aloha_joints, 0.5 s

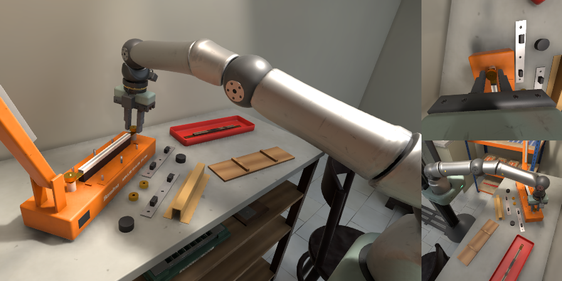R joints -11 71 -17 29 16 78 65, 778 93 103, 5 1 -100, -88 -47 -5, 28. Torso joints 546. Base. Camera 107 484 465, 59 -67 -45, -70 -71 13
[-0.197, 1.241, -0.296, 0.505, 0.288, 1.363, 1.132, 0.26, 0.546, 0.000, 0.000, 0.000]

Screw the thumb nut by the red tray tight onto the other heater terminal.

[-0.161, 1.238, -0.150, 0.495, 0.145, 1.364, 0.020, 0.26, 0.546, 0.000, 0.000, 0.000]
